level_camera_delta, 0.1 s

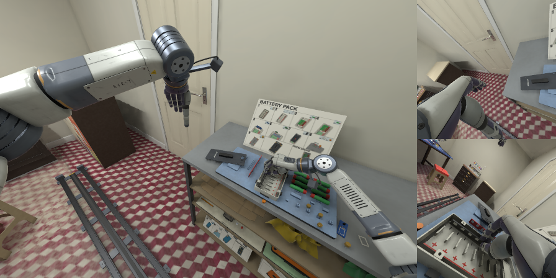R 286 518 450, -30 92 26, -77 -39 51, 0, tips 15 41 124, 23 54 125, 6 53 125, -10 43 56, -22 42 51. L -83 218 446, 0 100 0, 23 0 -97, 96, tips 15 12 123, 21 -106 124, 4 -106 125, -13 -107 122, -28 -104 102. Base. Camera 559, 0 58 81, 100 0 0

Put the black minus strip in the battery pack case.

R499504500500500500501t501514495i499493497m499492496r500500500l501499501
